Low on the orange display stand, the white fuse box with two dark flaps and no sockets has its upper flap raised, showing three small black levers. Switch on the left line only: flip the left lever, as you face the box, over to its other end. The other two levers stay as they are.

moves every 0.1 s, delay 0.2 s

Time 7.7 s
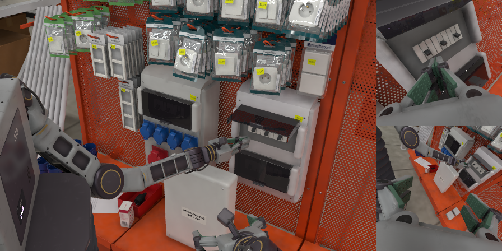C530 R518660406479552583595490530112e459676303 L553712576588500547547518413000e434683481

L512498510
L510495510
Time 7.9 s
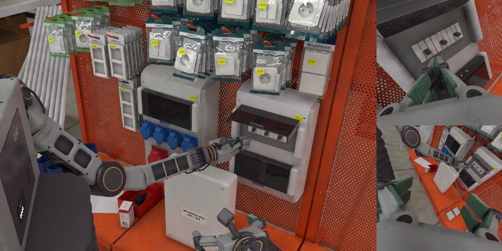C530 R518660406479552583595490530112e459676303 L554713577588500547547518413000e436681482

L507493508
L504491504
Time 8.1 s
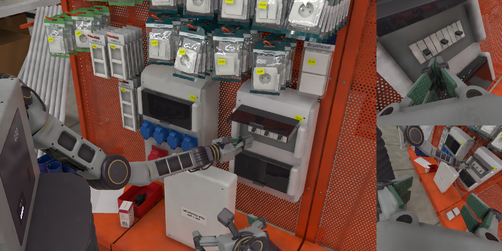C530 R518660406479552583595490530112e459676303 L557713580588499547547518413000e439678486

L501488501
L498488498
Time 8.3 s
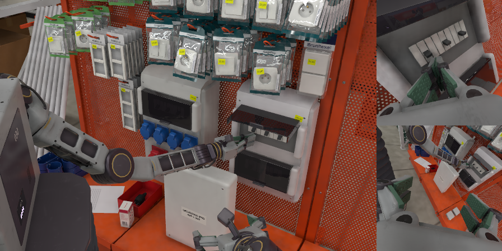C530 R518660406479552583595490530112e459676303 L559712582588499547547518413000e441675489

L496486496
L496489497
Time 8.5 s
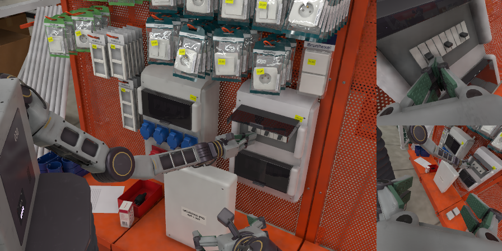C530 R518660406479552583595490530112e459676303 L560711582588500547547518413000e441675489

L498495498
L499498499
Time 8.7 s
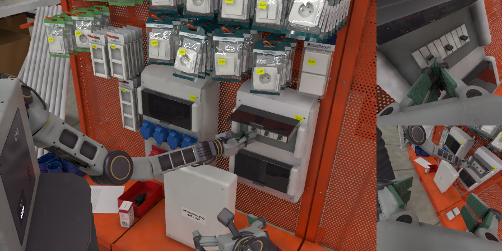C530 R518660406479552583595490530112e459676303 L559708581588500547547518413000e439678487

L499498499
hold
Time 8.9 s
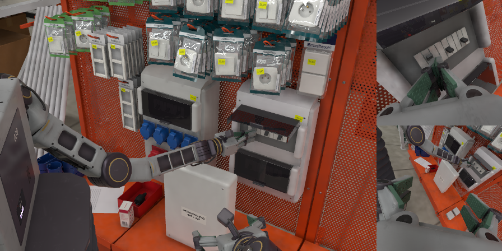C530 R518660406479552583595490530112e459676303 L559707581588500547547518413000e439678487

L490497493
L479497485500501500540
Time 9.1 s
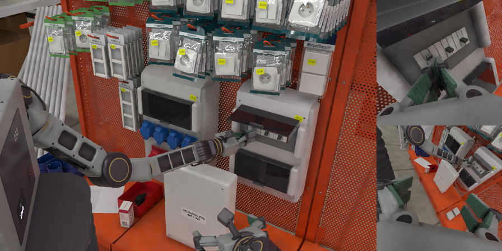C530 R518660406479552583595490530112e459676303 L559708581588500547547518413000e439678487

L469497476500504500540
L463494472500506500540e458528480
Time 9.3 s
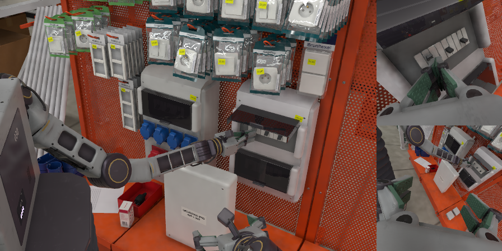C530 R518660406479552583595490530112e459676303 L557707579588500547547518413000e434682483

L460495469500508499540e456525480
L458495467500510499540e455522482
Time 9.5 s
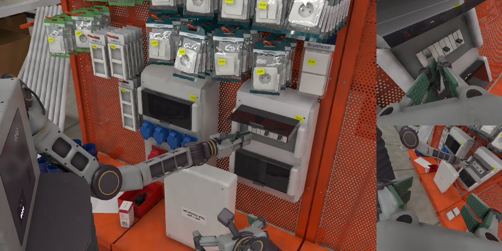C530 R518660406479552583595490530112e459676303 L552707576589500545545518412014e429686481

L460496468501511499540
L468496474501509499540
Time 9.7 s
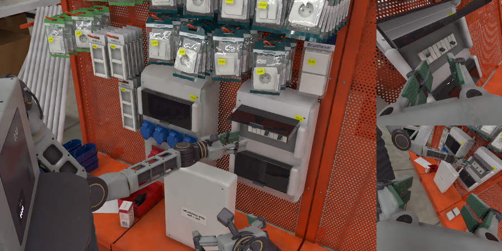C530 R518660406479552583595490530112e459676303 L544706569591501541540517410054e419691476

L479497482500507499526
L490498492
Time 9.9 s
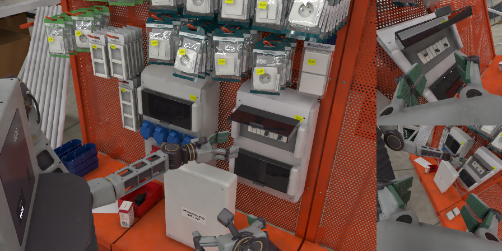C530 R518660406479552583595490530112e459676303 L533705561595500532532518407095e406697471

L497498498
hold
